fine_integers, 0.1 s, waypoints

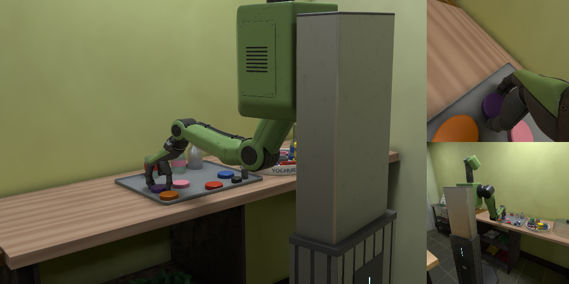R 613 -118 21, 0 0 -100, 99 11 0, 53, tips 15 14 124, 24 82 125, 6 81 125, -10 40 63. Base. Camera -599 920 496, 67 -72 -21, -74 -68 -3
61262,-11823,2133,21002,23349,-43,5290,1491,1372,12436,2373,8208,12550,614,8115,12515,-984,4031,6284,0,0,0

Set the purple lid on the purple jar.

61056,-12516,4070,21108,23274,38,3817,1608,3432,12104,2274,6915,12412,612,6871,12267,-985,4033,6052,-1,0,1
